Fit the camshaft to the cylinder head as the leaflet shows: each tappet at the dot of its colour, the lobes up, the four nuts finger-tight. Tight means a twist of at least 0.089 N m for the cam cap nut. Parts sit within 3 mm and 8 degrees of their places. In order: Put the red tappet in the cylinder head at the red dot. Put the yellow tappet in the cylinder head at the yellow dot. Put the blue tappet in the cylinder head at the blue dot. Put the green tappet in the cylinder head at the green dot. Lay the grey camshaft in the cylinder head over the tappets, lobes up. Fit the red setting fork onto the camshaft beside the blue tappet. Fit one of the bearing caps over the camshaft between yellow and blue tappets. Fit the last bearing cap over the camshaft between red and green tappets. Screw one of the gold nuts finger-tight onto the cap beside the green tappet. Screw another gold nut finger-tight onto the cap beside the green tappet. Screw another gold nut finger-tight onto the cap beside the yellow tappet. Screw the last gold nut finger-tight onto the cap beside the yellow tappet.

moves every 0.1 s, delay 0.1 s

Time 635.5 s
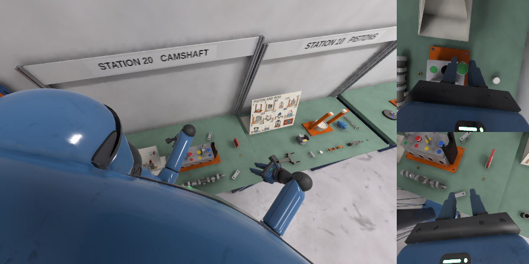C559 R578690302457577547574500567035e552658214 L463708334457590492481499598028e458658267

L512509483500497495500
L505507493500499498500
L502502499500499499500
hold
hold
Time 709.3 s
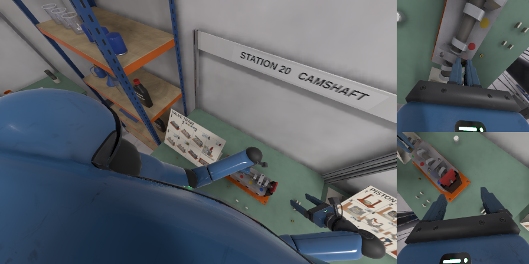C559 R626690261481577561595500530080e559658217 L563705303500600500464500407012e488653277

L500500500500524500500
L500500501500546500500
L500500501500555500500
L500500501501557500500
L500500501501557500500
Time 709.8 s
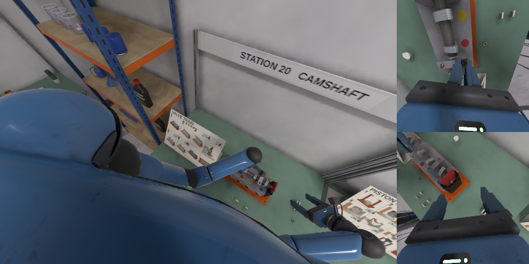C559 R626690261481577561595500530080e559658217 L563706303500600500413500450012e488653277

L500500501500557500500
L500500501500557500500
L500500501500557500500
L500500501500557500500
L501500501500557500500
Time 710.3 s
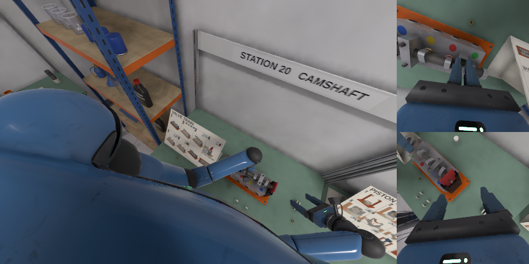C559 R626690261481577561595500530080e559658217 L563706302500600500416500554012e488653277

L501500501500557500500
L501500501500557499500
L501500501500557499500
L501500501500557500500
L501500500501557500500
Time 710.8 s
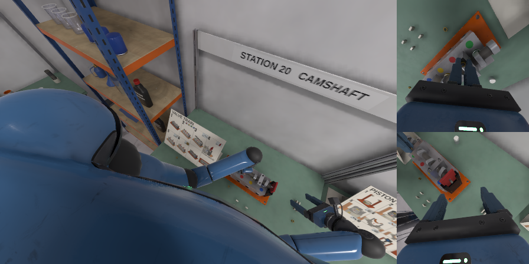C559 R626690261481577561595500530080e559658217 L563706303500600499509501600012e488653277

L501500500500557499500
L501500500500557499500
L501500500500557500500
L501500500501557500500
L501500500500557499500
